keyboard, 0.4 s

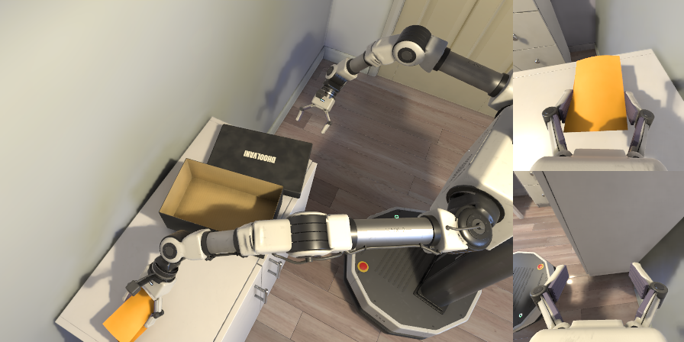R 203 1136 865, -46 57 -68, -83 -1 55, 96. L -304 997 173, -53 64 -56, -73 0 69, 79. Camera 1860, 0 86 51, 100 0 0

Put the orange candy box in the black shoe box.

L> d2 r4 w6 e1 l1 x1
